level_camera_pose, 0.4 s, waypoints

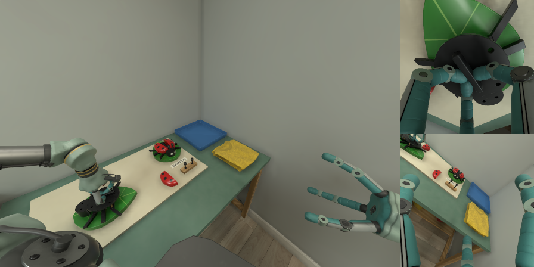R 294 292 211, -75 12 65, 63 -18 76, 142, tips 0 -82 147, 71 41 147, -71 41 147. L -400 513 335, -4 100 3, 48 5 -88, 6, tips 0 17 132, 6 -5 133, -6 -5 132. Base. Camera 585, 0 53 85, 100 0 0
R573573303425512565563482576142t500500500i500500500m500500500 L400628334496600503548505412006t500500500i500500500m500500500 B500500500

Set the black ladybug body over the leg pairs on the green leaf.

L400633334495600503548505412000t500495497i496503496m505504497
